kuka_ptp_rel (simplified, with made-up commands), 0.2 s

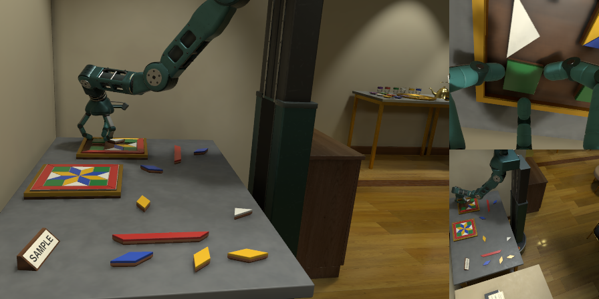R joints 35 32 59 -39 -83 -101, 443 -338 29, 0 0 -100, 37 93 0, 51, tips 0 -34 140, 30 17 140, -29 17 140. Torso joints 722. Base. Camera 419 1167 419, -28 -92 -27, -96 27 7

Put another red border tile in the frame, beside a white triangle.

PTP_REL {A1 -1.02, A2 -2.24, A3 5.57, A4 0.13, A5 -2.57, A6 -2.04}
GRIP(47.6)
SET_index({index_x -1.4, index_y -1.2, index_z -1.9})
SET_middle({middle_x 1.2, middle_y -1.6, middle_z -1.9})
